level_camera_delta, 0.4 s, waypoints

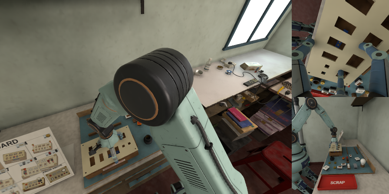R -180 637 256, 0 100 0, -40 0 92, 115, tips 0 -78 145, 51 30 148, -51 31 148. Base. Camera 732, 0 70 71, 100 0 0

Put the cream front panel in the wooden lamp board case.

R500506501500500500485t500527504i501488500m501485500 B500500500
